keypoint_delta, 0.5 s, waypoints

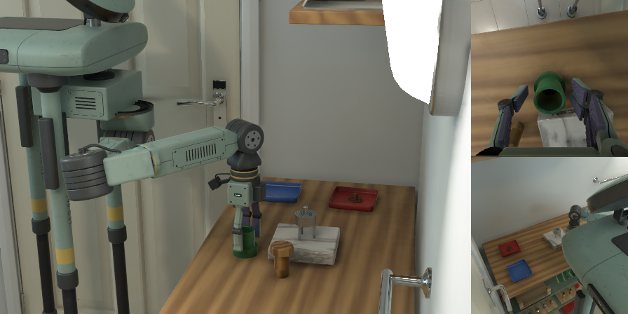R 13 736 1620, 0 100 0, 35 0 94, 76. Base. Camera 776, 0 32 95, 100 1 0

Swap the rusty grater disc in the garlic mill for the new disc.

R500519500508501520493501480 B500500500
